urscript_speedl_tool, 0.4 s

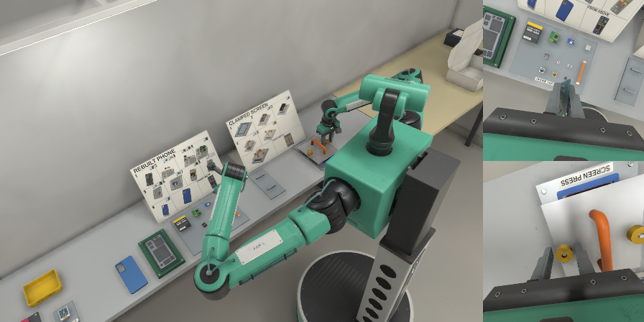R 319 1310 1397, 1 100 0, -86 1 -50, 37. L -175 1121 924, -29 91 29, 71 0 71, 11. Base. Camera 1357, -7 71 70, 100 9 0

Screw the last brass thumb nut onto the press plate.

speedl(in_tool([0.000, -0.001, 0.002, 0.00, -0.02, -1.89]), a=5) # right
rq_move(255) # right
speedl(in_tool([0.000, 0.000, 0.000, 0.00, 0.00, 0.00]), a=5) # left
rq_move(232) # left
set_base([0.000, 0.000, 0.000])
